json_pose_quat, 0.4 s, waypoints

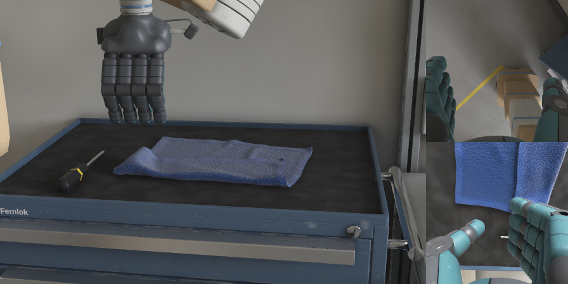R 435 -562 100, -2 2 -100, -75 66 3, 42, tips 0 -35 180, 43 32 184, 14 32 184, -14 32 184, -43 32 184. L 652 241 98, 0 0 -100, 0 -100 0, 156, tips 0 97 180, 43 -93 183, 14 -93 183, -14 -93 183, -43 -93 183. Camera -586 -41 407, 79 -53 -32, -56 -82 -3
{"right": {"position": [0.435, -0.562, 0.100], "rotation": [0.005, 0.415, -0.910, -0.015], "gripper": 0.042, "thumb": [0.000, -0.035, 0.180], "index": [0.043, 0.032, 0.184], "middle": [0.014, 0.032, 0.184], "ring": [-0.014, 0.032, 0.184], "little": [-0.043, 0.032, 0.184]}, "left": {"position": [0.652, 0.241, 0.098], "rotation": [0.001, -1.000, 0.000, 0.001], "gripper": 0.156, "thumb": [0.000, 0.097, 0.180], "index": [0.043, -0.093, 0.183], "middle": [0.014, -0.093, 0.183], "ring": [-0.014, -0.093, 0.183], "little": [-0.043, -0.093, 0.183]}}

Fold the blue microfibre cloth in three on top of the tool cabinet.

{"right": {"position": [0.457, -0.620, 0.065], "rotation": [0.009, 0.476, -0.879, -0.020], "gripper": 0.043, "index": [0.043, 0.031, 0.184], "middle": [0.014, 0.032, 0.183], "ring": [-0.014, 0.031, 0.184], "little": [-0.043, 0.031, 0.184]}}
